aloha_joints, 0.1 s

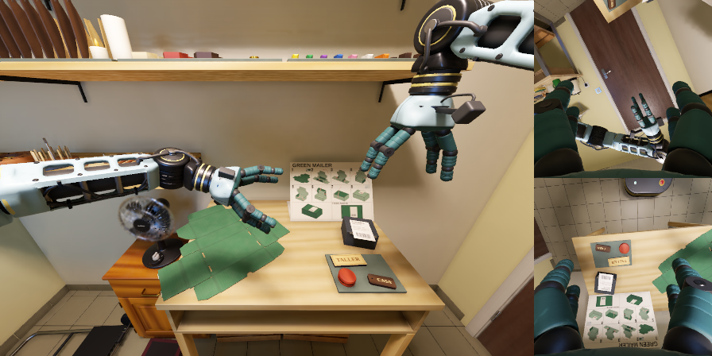R joints 150 22 -137 57 -37 109 110, 491 -238 1306, 0 0 -100, 0 100 0, 112, tips 19 -66 131, 19 66 131, -19 66 131, -19 -66 131. L joints 132 46 -125 99 6 44 -17, 491 23 1230, 6 -95 -32, 89 -10 45, 112, tips 19 66 131, 19 -66 131, -19 -66 131, -19 66 131. Torso joints 705. Base. Head 4 25. Camera 147 7 1438, 91 7 -42, 7 -100 0
[2.311, 0.807, -2.184, 1.732, 0.112, 0.777, -0.301, 1.00, 0.019, 0.066, 0.131, 0.019, -0.066, 0.131, -0.019, -0.066, 0.131, -0.019, 0.066, 0.131, 2.622, 0.378, -2.393, 0.991, -0.647, 1.895, 1.924, 1.00, 0.019, -0.066, 0.131, 0.019, 0.066, 0.131, -0.019, 0.066, 0.131, -0.019, -0.066, 0.131, 0.705, 0.000, 0.000, 0.000, 0.074, 0.429]

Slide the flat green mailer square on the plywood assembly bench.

[2.178, 1.034, -2.135, 2.086, 0.455, 0.240, -0.048, 1.00, 0.019, 0.066, 0.131, 0.019, -0.066, 0.131, -0.019, -0.066, 0.131, -0.019, 0.066, 0.131, 2.622, 0.378, -2.393, 0.992, -0.648, 1.895, 1.924, 1.00, 0.019, -0.066, 0.131, 0.019, 0.066, 0.131, -0.019, 0.066, 0.131, -0.019, -0.066, 0.131, 0.705, 0.000, 0.000, 0.000, 0.074, 0.429]
